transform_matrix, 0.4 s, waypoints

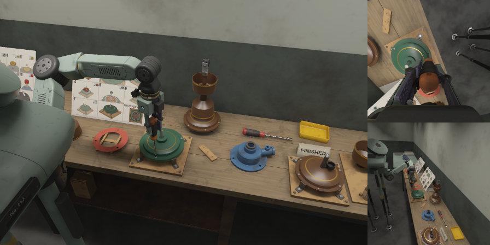R 530 -247 226, 0 0 -100, -92 39 0, 31. Base. Camera -224 -529 934, 74 16 -65, 22 -98 1
matrix: -0.392 -0.920 0.001 0.530 -0.920 0.392 0.001 -0.247 -0.001 -0.001 -1.000 0.226; gripper: 0.031
base: 0.000 0.000 0.000

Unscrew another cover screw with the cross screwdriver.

matrix: -0.479 -0.878 -0.001 0.532 -0.878 0.479 0.002 -0.248 -0.001 0.002 -1.000 0.255; gripper: 0.021
